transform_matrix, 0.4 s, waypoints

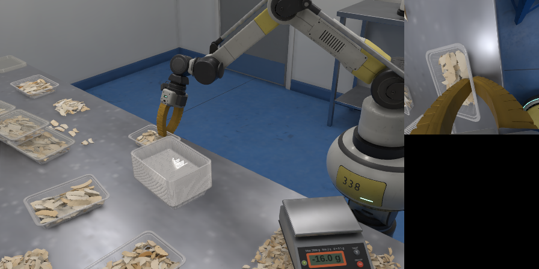R 362 -637 21, 43 0 -90, -90 0 -43, 0. Camera 1180 393 762, -61 -62 -49, -70 71 -4
matrix: 0.003 -0.902 0.433 0.362 -1.000 -0.002 0.002 -0.637 -0.001 -0.433 -0.902 0.021; gripper: 0.000

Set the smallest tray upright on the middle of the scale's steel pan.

matrix: 0.003 -0.869 0.494 0.362 -1.000 -0.003 0.002 -0.638 -0.001 -0.494 -0.869 0.119
